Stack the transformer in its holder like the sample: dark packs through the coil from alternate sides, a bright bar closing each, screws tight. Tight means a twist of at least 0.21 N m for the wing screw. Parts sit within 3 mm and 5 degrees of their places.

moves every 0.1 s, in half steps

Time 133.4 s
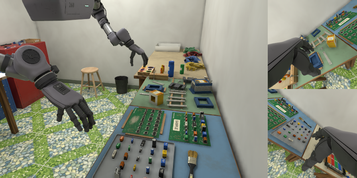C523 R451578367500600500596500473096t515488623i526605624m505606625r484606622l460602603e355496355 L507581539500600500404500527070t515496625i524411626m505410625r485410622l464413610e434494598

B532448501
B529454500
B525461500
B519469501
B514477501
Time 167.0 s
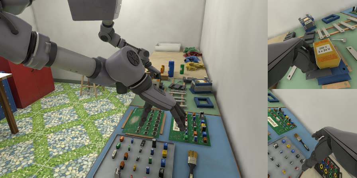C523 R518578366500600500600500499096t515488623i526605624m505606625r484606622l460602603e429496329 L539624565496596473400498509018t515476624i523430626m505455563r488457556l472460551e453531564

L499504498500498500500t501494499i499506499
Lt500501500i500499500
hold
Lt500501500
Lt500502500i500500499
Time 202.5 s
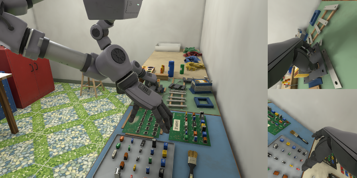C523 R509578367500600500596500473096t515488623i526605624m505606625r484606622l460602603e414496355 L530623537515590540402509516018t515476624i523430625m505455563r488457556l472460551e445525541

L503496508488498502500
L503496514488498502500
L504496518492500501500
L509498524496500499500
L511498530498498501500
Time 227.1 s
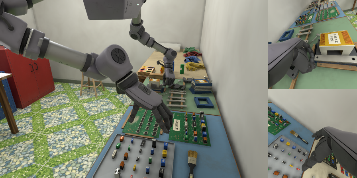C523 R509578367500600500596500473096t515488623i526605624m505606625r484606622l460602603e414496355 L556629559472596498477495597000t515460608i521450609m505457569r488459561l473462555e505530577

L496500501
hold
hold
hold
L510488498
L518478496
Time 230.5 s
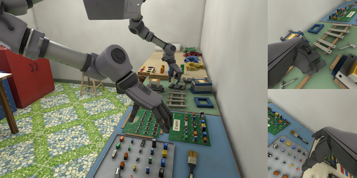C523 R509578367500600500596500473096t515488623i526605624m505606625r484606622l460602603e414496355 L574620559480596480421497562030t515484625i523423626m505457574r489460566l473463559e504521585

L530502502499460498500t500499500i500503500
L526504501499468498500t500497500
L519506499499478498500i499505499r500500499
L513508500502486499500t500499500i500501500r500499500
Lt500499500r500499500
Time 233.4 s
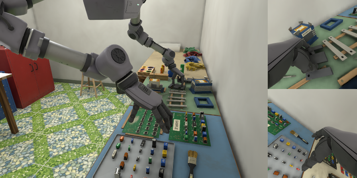C523 R509578367500600500596500473096t515488623i526605624m505606625r484606622l460602603e414496355 L581628559488596475408499538019t514478624i523430626m505457569r489460561l473462555e502530577

Lm500500497r500499497l500499498
hold
hold
L500484500t503485496i499514496m500499498r500499499l500499498
L502470499t503477494i498522493r500499499
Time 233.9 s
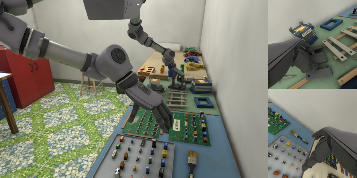C523 R509578367500600500596500473096t515488623i526605624m505606625r484606622l460602603e414496355 L581626559488596475408499538019t514477624i523430626m505456565r488459558l473461553e502529578

L501456502t504477493m500499498
L501446502t504476493i498524492r500499499l500499499
L500450500r500499499
L502462499m500500499
L501480497
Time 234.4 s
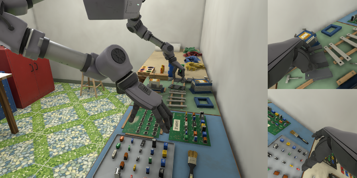C523 R509578367500600500596500473096t515488623i526605624m505606625r484606622l460602603e414496355 L581615559488596475408498538018t513476624i523430626m505455563r488457556l472460551e501518587

hold
hold
hold
Lt506477493
B500500501
B497498511
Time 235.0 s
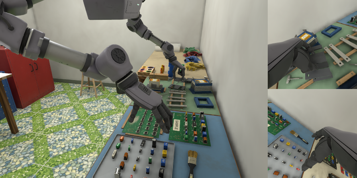C523 R510578367500600500596500473096t515488623i526605624m505606625r484606622l460602603e414496355 L581614559488596475408499538018t513476624i523430626m505455563r488457556l472460551e501517588

B493496527
B489493544
B486491556
L498500501 B486490559
B486491556
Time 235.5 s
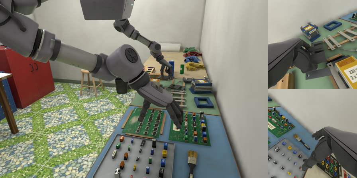C523 R519578371500600500599500489096t515488623i526605624m505606625r484606622l460602603e427496343 L557614572492596474403499522018t514476624i523430626m505455563r488457556l472460551e474517587

B489493545
B493496530
hold
hold
B500500500
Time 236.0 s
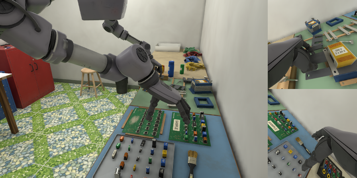C523 R524578374500600500600500499096t515488623i526605624m505606625r484606622l460602603e435496338 L543614578495596473401499513018t514476624i523430626m505455563r488457556l472460551e458517585

L498504494500498500500
L496512489501494502500
L498526488501494502500
L498534490500496500500t506477494
L498530488
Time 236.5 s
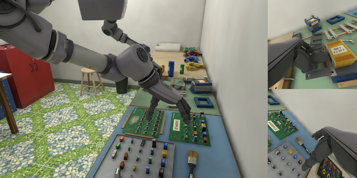C523 R524578374500600500600500499096t515488623i526605624m505606625r484606622l460602603e435496338 L542619575496596473400498509018t514476624i523430626m505455563r488457556l472460551e457524579

L496520489
L500508494
hold
hold
hold
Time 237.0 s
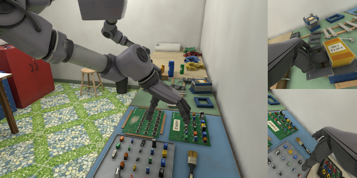C523 R524578374500600500600500499096t515488623i526605624m505606625r484606622l460602603e435496337 L542622574496596473400498509019t515477624i522430626m505455563r488457556l472460551e456527576

L497498497501502502500
L495496491503504501500
L495496485502504499500
L494498479
L495500474
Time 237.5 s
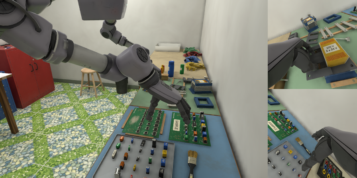C523 R524578374500600500600500499096t515488623i526605624m505606625r484606622l460602603e435496337 L540622570495596474401498511019t515477624i522430626m505455563r488457556l472460551e455527575

L493498470
L495498474
L496498482
L498498490
hold
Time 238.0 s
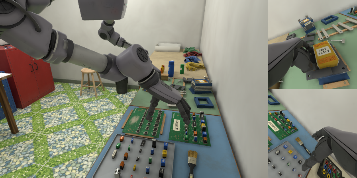C523 R524578374500600500600500499096t515488623i526605624m505606625r484606622l460602603e435496337 L539622565495596474401498511019t515477624i522430626m505455563r488457556l472460551e451528572

hold
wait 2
L500500500t502482495i498518495
Lt501494499i500506499
Lt500501500i500499500
hold
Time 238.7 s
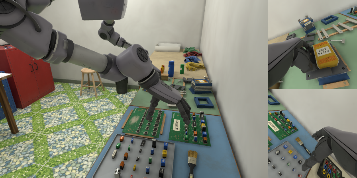C523 R524578374500600500600500499096t515488623i526605624m505606625r484606622l460602603e435496337 L539622565495596474401498511021t515478625i523428626m505455563r488457556l472460551e451529572

Lt500501500
Lt500501500i500499500
Lt500503500i500497500
Lt500505500i500495500m500501503r500501503l500501502
Lt500504500i500497500m500501507r500501505l500501504
Lm500501509r500501505l500501504
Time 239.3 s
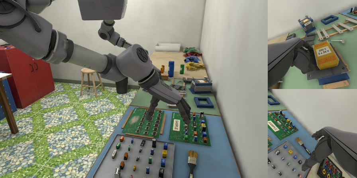C523 R524578374500600500600500499096t515488623i526605624m505606625r484606622l460602603e435496337 L539622565495596474401498511026t515482624i523425626m505456566r488458559l472461553e451529572

L501498502r500501505l500501505
L500490506504500501500m500500505r500501504l500501504
L502482512508500499500r500502504l500501504
L508486527516502496500
L511496541525502493500t500499500
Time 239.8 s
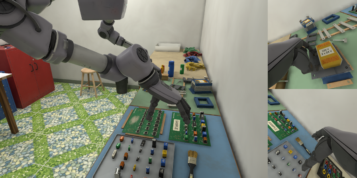C523 R524578374500600500600500499096t515488623i526605624m505606625r484606622l460602603e435496337 L540619568496598481401498512027t515483624i523425626m505457574r489460565l473462559e451527573

L513500546529502492500
L509506542527502492500
L506518528518500496500
L503528508508500499500
L501522496
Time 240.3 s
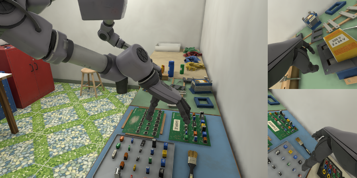C523 R524578374500600500600500499096t515488623i526605624m505606625r484606622l460602603e435496337 L542622578501600499401501513026t515482624i523425626m505457574r489460566l473462559e451531569

L498508490
L494500483
L491500476
L491502469
L493500469500502500500
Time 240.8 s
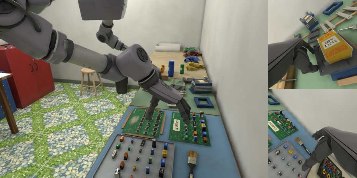C523 R524578374500600500600500499096t515488623i526605624m505606625r484606622l460602603e435496337 L541624572501600500401501513026t515482624i523425626m505457574r489460566l473462559e449533565

L495500474t501500500
L496500482
hold
hold
L499500498
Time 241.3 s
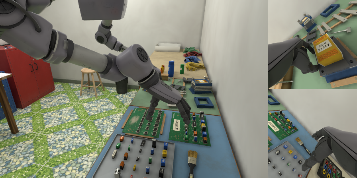C523 R524578374500600500600500499096t515488623i526605624m505606625r484606622l460602603e435496337 L540624569501600500401501514026t515482624i523425626m505457574r489460566l473462559e447534563

hold
L500498500
L503490508t500501500
L504480516
L504474516
L502476510
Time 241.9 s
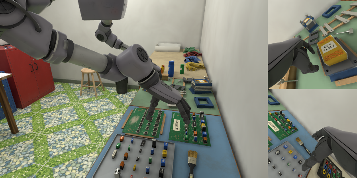C523 R524578374500600500600500499096t515488623i526605624m505606625r484606622l460602603e435496337 L541619571501600500401501514027t515483624i523425626m505457574r489460566l473462559e447531567

L501486502
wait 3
Li500499500
Lt500507501i501491501
Lt500517501i502481501
Lt500523500i502476500
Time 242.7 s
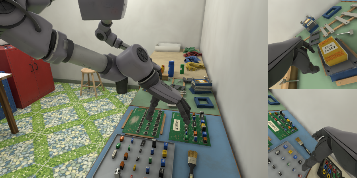C523 R524578374500600500600500499096t515488623i526605624m505606625r484606622l460602603e435496337 L540618571501600500401501514033t515486625i524419627m505457574r489460566l473462559e447529568

Lt500523498i502480498
hold
hold
hold
Li500499500
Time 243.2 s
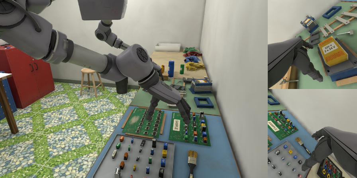C523 R524578374500600500600500499096t515488623i526605624m505606625r484606622l460602603e435496337 L540618571501600500401501514070t515512623i526396625m505457574r489460566l473462559e447529568

L502492499500498500500t500493501i500503501
L504476499499496498500t500489502i499507501
L509466497500490500500t500487501i499509500
L516460492500478500500t500488497i499509500
L523466487500466500500t500489493
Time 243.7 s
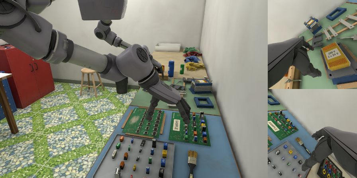C523 R524578374500600500600500499096t515488623i526605624m505606625r484606622l460602603e435496337 L543611570501600500400501505051t515498624i525407626m505457574r489460566l473462559e445528569

L528474483499458498500t500490489i499506497
L532482482499452498500t500491487i499508493
L536488481502446499500t500490490i499510488
L537494480502442499500t500490494i499509486
L536498481500442500500t500491498i499509490
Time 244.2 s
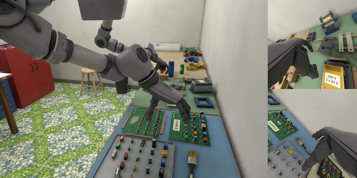C523 R524578374500600500600500499096t515488623i526605624m505606625r484606622l460602603e435496338 L551607565502600500409502458028t515481609i524421614m505457574r489460566l473462559e448541551

L534504481500444500500i499509496
L536508481502444499500t500499500i500499500
L535514479502446499500t501495499i500503499m500500499r500499499l500500499
L532518482502452499500t500501500i500503499m500500501r500500501l500501500
L529526485500460500500t500500501i499505499r500500501
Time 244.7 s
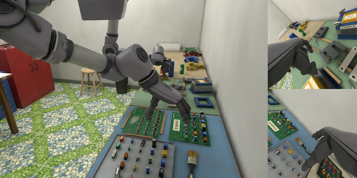C523 R524578374500600500600500499096t515488623i526605624m505606625r484606622l460602603e435496338 L560609560502600502442503419017t516474608i523428609m505457574r489460565l473462559e464552529

L524538489500470500500t500503500i500501500m500500501r500500501l500500501
L514540493500480500500t501495498i500506498m500500498r500499498l500499499
L507532495500490500500t500499500i500502501m500500499r500500499l500499500
L502520499t500498499i500504499
Lt499502501i500498501m500500501r500500501
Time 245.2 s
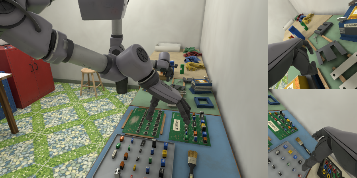C523 R524578374500600500600500499096t515488623i526605624m505606625r484606622l460602603e435496337 L564618558502600502456502410014t516474608i523433609m505457573r489460565l473462559e473554523

L499502498t500502501r500500501
Li500498501
L500500500
B501496500
B503484500
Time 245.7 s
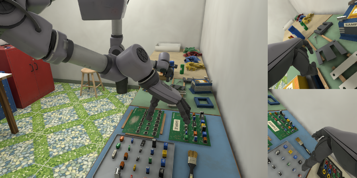C523 R524579374500600500600500499096t515488623i526605624m505606625r484606622l460602603e435496337 L564618558502600502456503410017t516476609i523431610m505457574r489460566l473462559e473554523

B506470499
B507463499
B506468499
B503483500
hold
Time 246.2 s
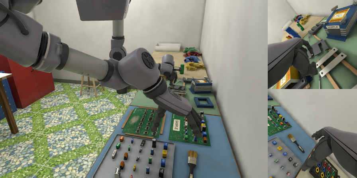C523 R527578357500600500600500499096t515488623i526605624m505606625r484606622l460602603e438496322 L567618541502600502456502410017t516476609i523431610m505457574r489460566l473462559e476554508

hold
hold
hold
hold
hold
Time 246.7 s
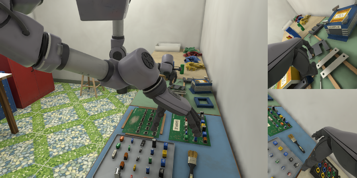C523 R527578359500600500600500499096t515488623i526605624m505606625r484606622l460602603e438496323 L567618543502600502456502410017t516476609i523431610m505457574r489460566l473462559e475554508

L504498499500494500500
L509496495500488500500
L514500491500482500500
L517508489500474500500
L519516489502468499500
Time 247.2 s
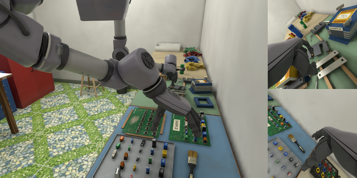C523 R527578359500600500600500499096t515488623i526605624m505606625r484606622l460602603e438496322 L570618541502600502469502405017t516476609i523431610m505457574r489460566l473462559e481555505

L523520487502466499500
L521522488501468502500
L518520491501474502500
L511520494500482500500
L505518496500490500500
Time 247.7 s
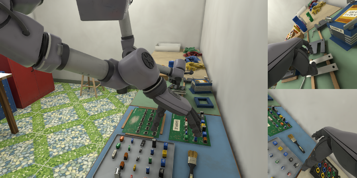C523 R527578359500600500600500499096t515488623i526605624m505606625r484606622l460602603e437496322 L574624539501600503494503400017t516476609i523431610m505457574r489460566l473462559e494554501

hold
L502502499
hold
hold
L500514500500498500500
L500530500
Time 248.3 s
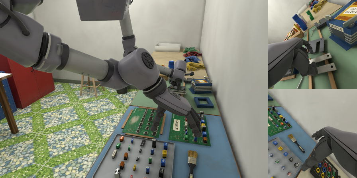C523 R527578359500600500600500499096t515488623i526605624m505606625r484606622l460602603e438496322 L575627538501600503497503400017t516476609i523431610m505457574r489460566l473462559e496554500

L500530500
L500524500
L500514500
hold
hold
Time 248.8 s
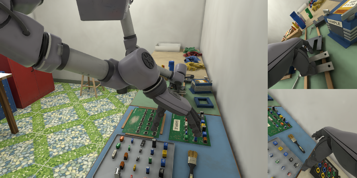C523 R527578359500600500600500499096t515488623i526605624m505606625r484606622l460602603e437496322 L575631538501600503497503400015t515474607i523431610m505457574r489460566l473462559e499553501

L491510499t501500502i500502500
Lt500496502i499505500
L491510499
Lt500497501i500505500
L492510501i500505500
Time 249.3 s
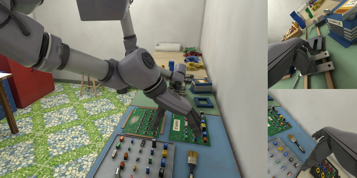C523 R527578359500600500600500499096t515488623i526605624m505606625r484606622l460602603e438496322 L575631538501600503497503400008t516470607i522437610m505457574r489460566l473462559e498553501

Li500505500
Lt500499501i500505500
Lt499498502i499505500
Lt500501501i500501499
Lt500497499i500504497m500500498r500500498l500500499
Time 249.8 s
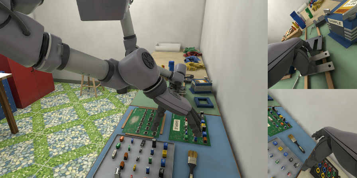C523 R527578359500600500600500499096t515488623i526605624m505606625r484606622l460602603e438496322 L575631539501600503497503400006t516470607i522441610m505457574r489460566l473462559e498553501

L493506498t501494498i500506496m500500497r500500497l500500497
L493492498t500493498i499507496m500500497
L489474500502500499500t500491498i499508496m500500497r500500497
L482446502m500500497r500500497l500500498
L468428505504500499500t501490497m500500497l500500498
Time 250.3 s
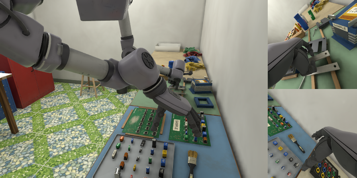C523 R527578359500600500600500499096t515488623i526605624m505606625r484606622l460602603e438496322 L572623539502600504497504400005t515470608i522442609m505457569r489460561l473462556e493554501

L441430507506500498500i499509496m500500497r500500497l500500498
L416438509508502499500m500500497l500499498
L398452512510502498500
L392464514510500498500m500500497r500499498l500499498
L390476513512500498500
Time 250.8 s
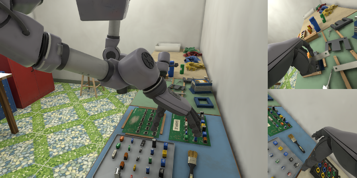C523 R527578359500600500600500499096t515488623i526605624m505606625r484606622l460602603e438496322 L547609542504599512496512401005t515470609i522442610m505457565r488459558l473461553e467553501

L388488513511502496500
L390510513509502497500t502491495m500499498r500499498l500499498
L397528514510500498500
L429550509508500497500
L458568507504500499500
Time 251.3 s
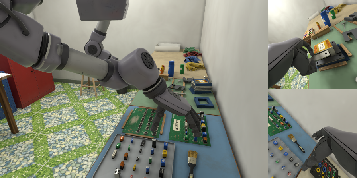C523 R527578359500600500600500499096t515488623i526605624m505606625r484606622l460602603e438496322 L523614546507598520496520402006t515470608i522442610m505456563r488458556l472460551e443544502

L484556508
L497534510
L500516506500500500500
hold
hold
hold
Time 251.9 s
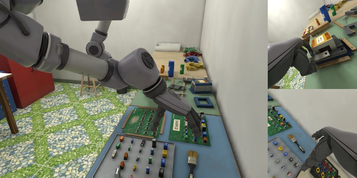C523 R527578359500600500600500499096t515488623i526605624m505606625r484606622l460602603e438496322 L521623548507598520496521402006t515469608i522442610m505456563r488458556l472460551e444545504

L501500504501506497500
L502502506504510494500
L499506504504510494500
L499508503502508495500
L499506503499506498500
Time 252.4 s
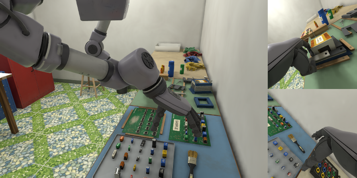C523 R527578359500600500600500499096t515488623i526605624m505606625r484606622l460602603e438496322 L521624549512597522490523403006t515469608i522442610m505456563r488458556l472460551e442544506

L500502500500502500500
L500500500
hold
hold
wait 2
L501498502
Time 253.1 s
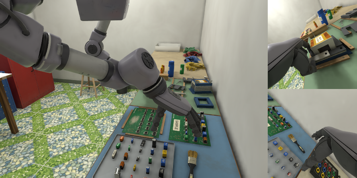C523 R527578359500600500600500499096t515488623i526605624m505606625r484606622l460602603e438496322 L521624549512597522489523403006t515469608i522442610m505456563r488458556l472460551e442544506

hold
hold
hold
Lt501495498i500504498
Lt500501500i500501500
Li500499500
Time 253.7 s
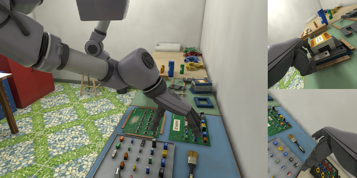C523 R527578359500600500600500499096t515488623i526605624m505606625r484606622l460602603e438496322 L521624549512597522489523403006t515470608i522442611m505456563r488458556l472460551e442544506

hold
Lt500502500i500495500m500501503r500501502l500501502
Lt500505500i501492499m500501506r500501505l501502505
Lr500500507l501503506
Lt500503500m500500506r500501506l500502505
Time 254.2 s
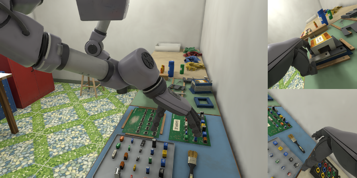C523 R527578359500600500600500499096t515488623i526605624m505606625r484606622l460602603e438496322 L521624549512597522489523403013t515474608i523435610m505457568r488459560l473462555e442544506

Lt500500501m500500506r500501505l500500504
Lt500499500
L500496500m500500503r500500502
L500490500l500500501
L500486500r500500501
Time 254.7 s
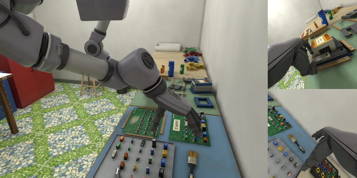C523 R527578359500600500600500499096t515488623i526605624m505606625r484606622l460602603e438496322 L521623549512597522489523403014t515474608i523433609m505457574r489460566l473462559e442544506

L500486500
L500490500
hold
hold
hold
L492500503497496497500t500497500i500503500
